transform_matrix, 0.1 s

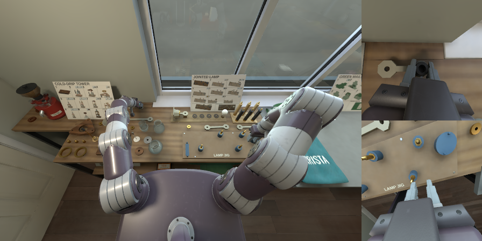R 350 -435 150, 0 0 -100, -10 -100 0, 26. L 719 347 60, 60 -11 -79, -18 -98 0, 29. Base. Head 0 54. Camera 16 0 816, 58 0 -81, 0 -100 0
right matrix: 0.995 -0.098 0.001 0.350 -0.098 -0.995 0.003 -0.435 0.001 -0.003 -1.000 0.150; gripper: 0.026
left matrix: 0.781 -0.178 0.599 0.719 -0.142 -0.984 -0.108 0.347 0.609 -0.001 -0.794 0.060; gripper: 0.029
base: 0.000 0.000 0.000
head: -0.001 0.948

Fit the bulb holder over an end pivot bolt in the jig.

right matrix: 0.995 -0.098 0.003 0.350 -0.098 -0.995 0.002 -0.435 0.003 -0.003 -1.000 0.150
left matrix: 0.782 -0.179 0.598 0.719 -0.143 -0.984 -0.108 0.347 0.607 -0.001 -0.794 0.064; gripper: 0.001
